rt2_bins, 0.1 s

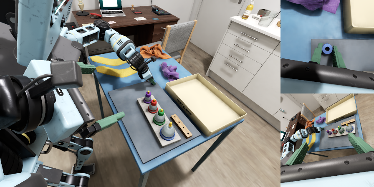R 317 -166 420, 58 64 -50, 49 -77 -41, 110. L 557 324 32, 57 9 -81, 15 -99 0, 26. Base. Camera 356 -393 638, 12 70 -70, 99 -11 7

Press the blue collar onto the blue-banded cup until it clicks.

0 128 128 128 128 128 128 0 128 121 135 128 128 125 255 128 128 128
